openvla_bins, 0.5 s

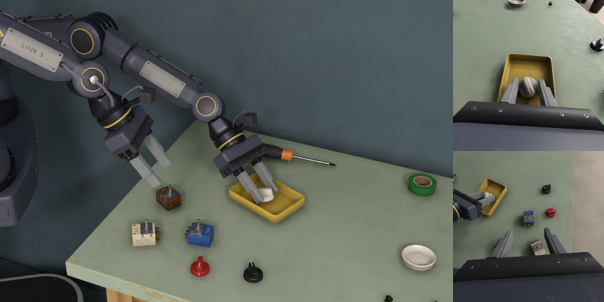R -129 37 1430, 55 75 35, -20 53 -82, 60. L 83 90 1609, 55 83 -11, -70 38 -61, 37. Camera 1822, 1 -84 -54

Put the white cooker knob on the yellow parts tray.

128 128 128 128 128 128 140 128 128 128 127 127 126 115
